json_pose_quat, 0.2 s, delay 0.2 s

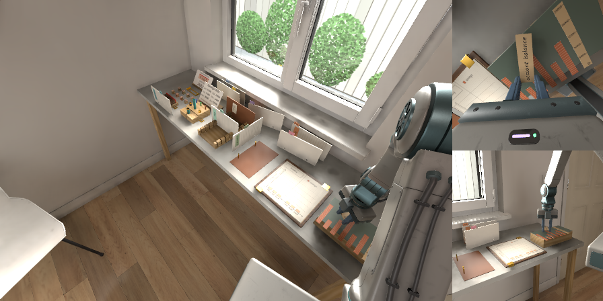R 475 10 845, 0 1 -100, -78 -63 -1, 28. Base. Camera -10 193 1540, 57 36 -74, 53 -85 0
{"arm": {"position": [0.475, 0.010, 0.845], "rotation": [0.004, -0.903, 0.429, 0.002], "gripper": 0.028}, "base": [0.000, 0.000, 0.000]}

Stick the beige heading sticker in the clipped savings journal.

{"arm": {"position": [0.526, 0.075, 0.844], "rotation": [0.007, -0.828, 0.561, 0.005], "gripper": 0.025}}
